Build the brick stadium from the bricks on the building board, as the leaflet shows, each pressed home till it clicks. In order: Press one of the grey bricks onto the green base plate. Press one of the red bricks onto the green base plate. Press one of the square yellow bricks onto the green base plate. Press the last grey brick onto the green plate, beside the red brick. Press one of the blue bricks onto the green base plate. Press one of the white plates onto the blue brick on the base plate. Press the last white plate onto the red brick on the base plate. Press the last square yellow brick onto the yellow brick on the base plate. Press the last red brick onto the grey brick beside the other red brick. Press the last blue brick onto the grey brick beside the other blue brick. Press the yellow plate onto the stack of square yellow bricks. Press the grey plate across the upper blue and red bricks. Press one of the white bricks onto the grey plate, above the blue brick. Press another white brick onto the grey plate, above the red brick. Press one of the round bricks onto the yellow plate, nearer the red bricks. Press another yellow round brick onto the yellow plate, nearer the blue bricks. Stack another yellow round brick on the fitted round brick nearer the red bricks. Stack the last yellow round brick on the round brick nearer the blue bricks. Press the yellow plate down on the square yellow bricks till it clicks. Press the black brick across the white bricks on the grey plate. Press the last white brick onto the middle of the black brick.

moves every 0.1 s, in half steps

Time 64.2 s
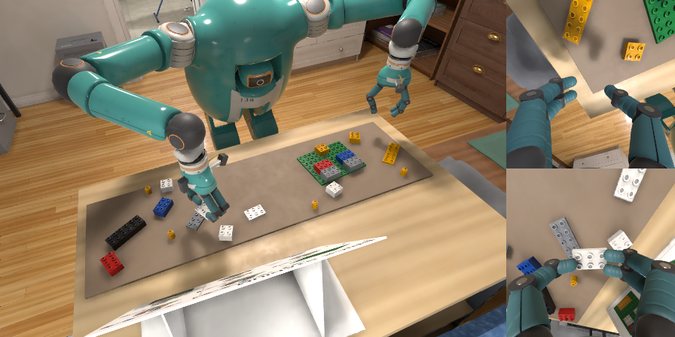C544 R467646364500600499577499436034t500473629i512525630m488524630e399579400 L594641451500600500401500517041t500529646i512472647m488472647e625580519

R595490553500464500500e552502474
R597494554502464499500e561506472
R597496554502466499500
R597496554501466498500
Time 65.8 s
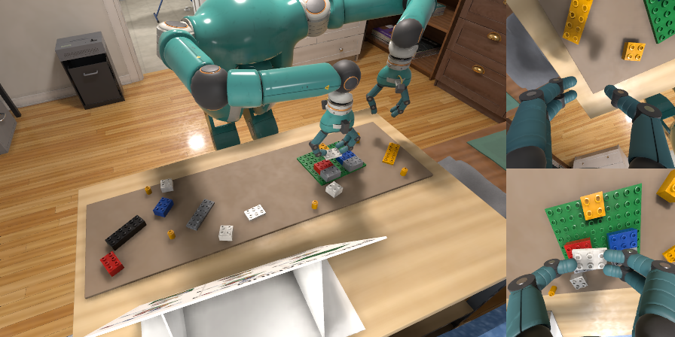C544 R550647412501600501594498534034t500473629i512525630m488524630e473585397 L594641451500600501401500517041t500529646i512472647m488472647e625580519

R575512541501474498500
R559514532500480500500
R534520519500488500500
R512524508499494498500
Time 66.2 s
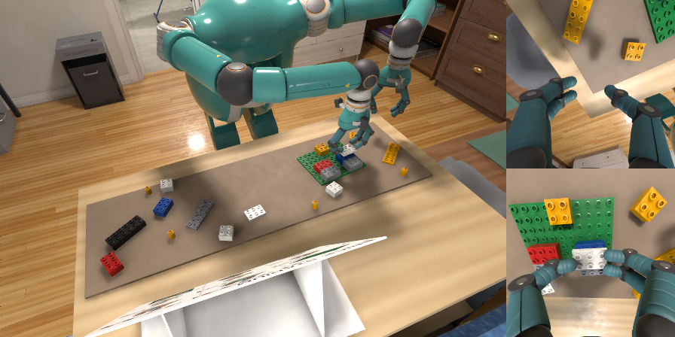C544 R561651418501600502589499546034t500473629i512525630m488524630e486588405 L594641451500600500401500517041t500529646i512472647m488472647e625580519

R502518501
hold
hold
hold
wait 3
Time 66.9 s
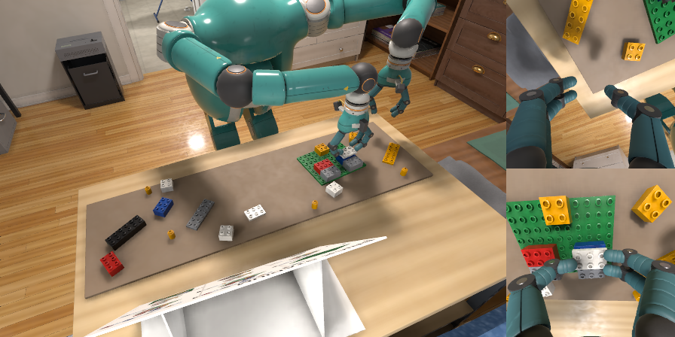C544 R561652418502600501589498546034t500473629i512525630m488524630e485589405 L594641451500600500401500517041t500529646i512472647m488472647e625580519

R500504500499500502500
R499506502498498501500
R499506502
R500504500
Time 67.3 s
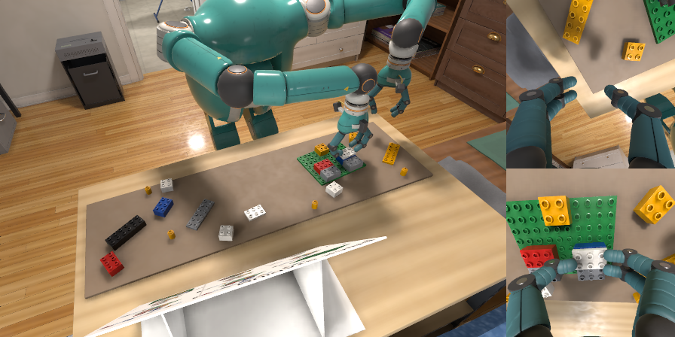C544 R561653418501600500588499547034t500473629i512525630m488524630e486589405 L594641451500600500401500517041t500529646i512472647m488472647e625580519

R500506500
R500508500e504496501
R500512500
R500516500
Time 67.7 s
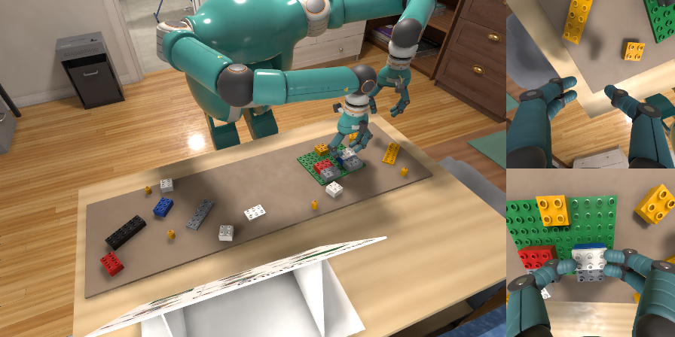C544 R561654418502600500588499547034t500473629i512524630m488524630e486589405 L594641451500600500401500517041t500529646i512472647m488472647e625580519

R500520500
R500524500
R500522500501500502500
R498520499
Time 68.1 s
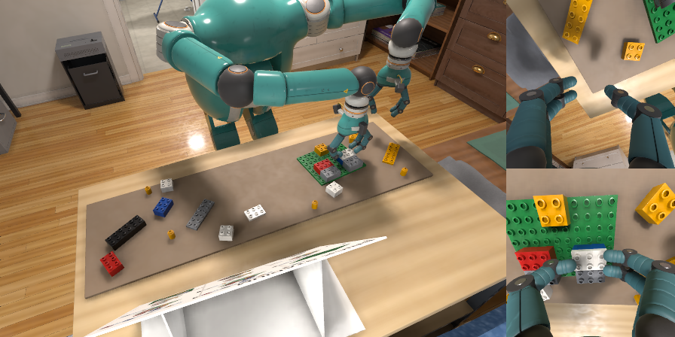C544 R561655418502600500588499547035t500473628i512524629m488524629e486590405 L594641451500600500401500517041t500529646i512472647m488472647e625580519

hold
R498518499
R500508500
R500500500
R500498500
hold
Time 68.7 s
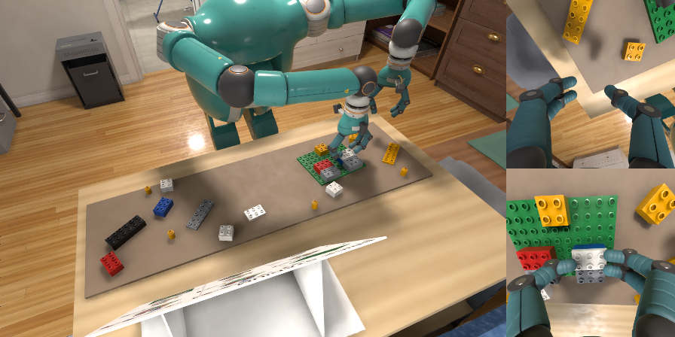C544 R561655418501600501588499547034t500473629i512524630m488524630e486589405 L594641451500600500401500517041t500529646i512472647m488472647e625580519

hold
R500498500t500503499i500498499m500498499
Rt500500499i500499500m500499500
Rt500498500i500502500m500502500
R500496500t500497500i500503500m500503500
R500478500t500496500i500504500m500504500
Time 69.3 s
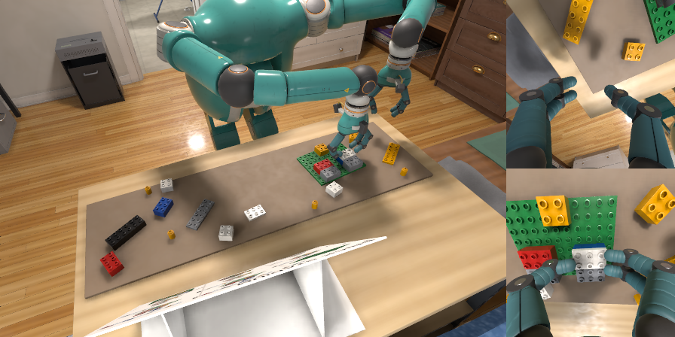C544 R561654418501600501588499547038t500471629i512526630m488526630e486589405 L594641451500600500401500517041t500529646i512472647m488472647e625580519

R496458499i500504500m500504500
R483448489
R464450475
R436460456e436474462
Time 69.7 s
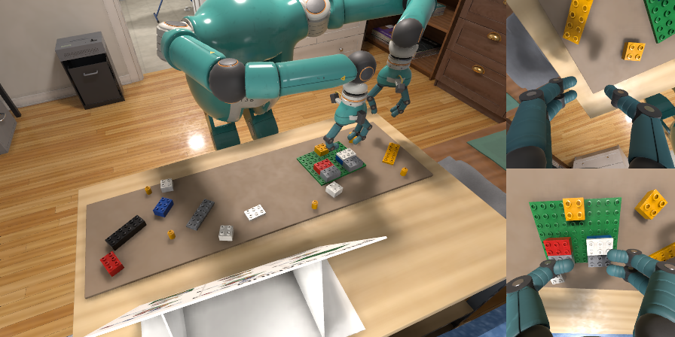C544 R555643414501600500588499547043t500469629i512529630m488529630e482584402 L594641451500600500401500517041t500529646i512472647m488472647e625580519

R413470441e414480453
R400482430t500501500e397486454
R396490429500498500500
R396496429
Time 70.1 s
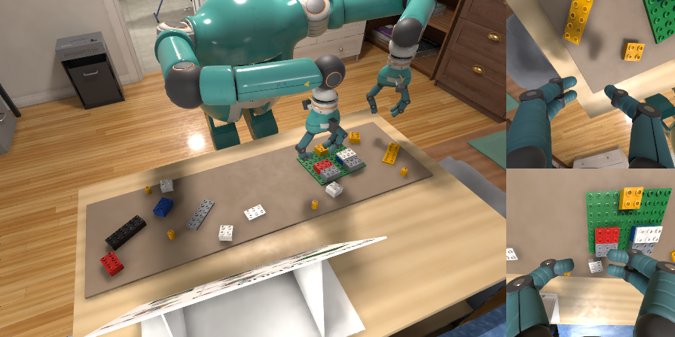C544 R534639399502600500588499548043t500469629i512529630m488529630e460581393 L594641451500600500401500517041t500529646i512472647m488472647e625580519

R394506429
R395508427e393500487
R396510429e399496495
R399514432
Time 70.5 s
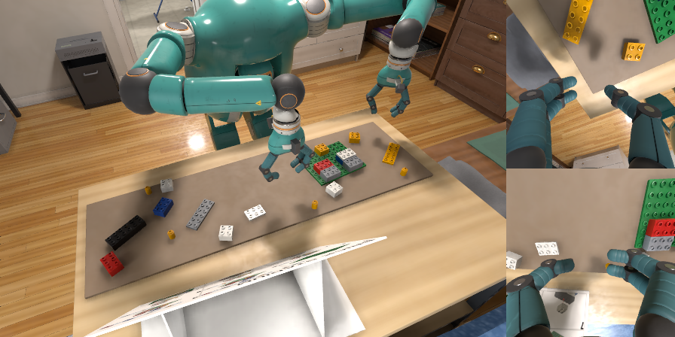C544 R511641383502600500588498548043t500470629i512529630m488529630e437581390 L594641451500600500401500517041t500529646i512472647m488472647e625580519

R403518433
R417520442
R435522453
R461526471
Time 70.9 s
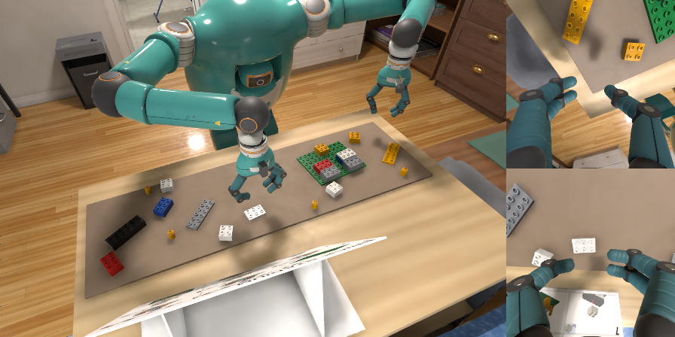C544 R495646372501600500588499548043t500470629i512529630m488529630e422583391 L594641451500600500401500517041t500529646i512472647m488472647e625580519

R481526488498500499500
R493516496
hold
hold
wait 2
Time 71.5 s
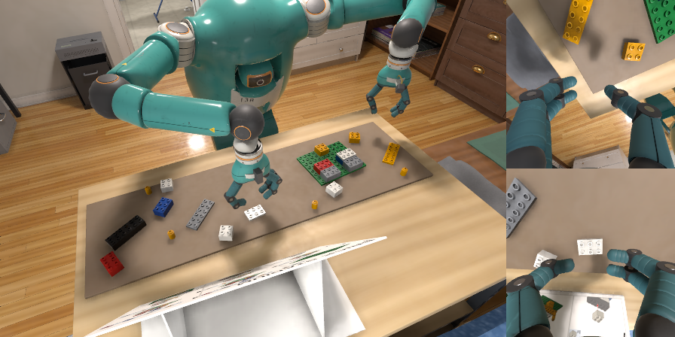C544 R493648371502600500588499548043t500470629i512529630m488529630e420585391 L594641451500600500401500517041t500529646i512472647m488472647e625580519

R502518501499500502500
R502536499
R501546498e507514498
R498544499
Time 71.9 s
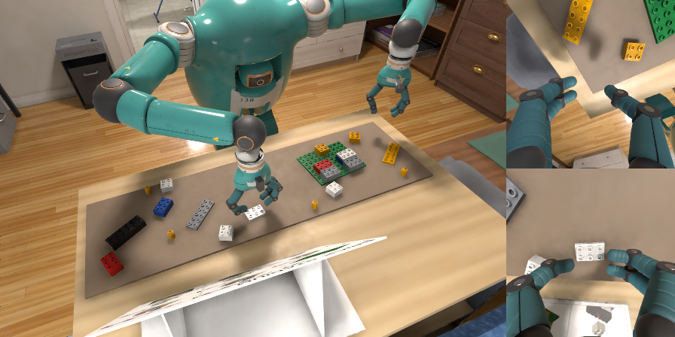C544 R493656371501600499588500548043t500470629i512529630m488529630e421587391 L594641451500600500401500517041t500529646i512472647m488472647e625580519

R500536500
R500528500
R500514500
hold
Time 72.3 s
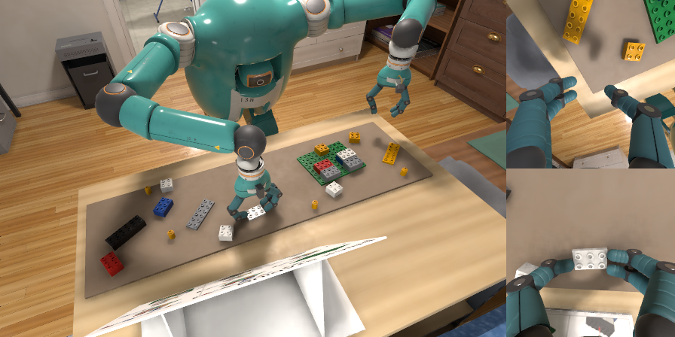C544 R493661371501600499588500548043t500470629i512529630m488529630e421589391 L594641451500600500401500517041t500529646i512472647m488472647e625580519

hold
R500502500t500505500i500496500m500496500
Ri500495500m500495500
Rt500505500
Rt500498500i500500501m500499500
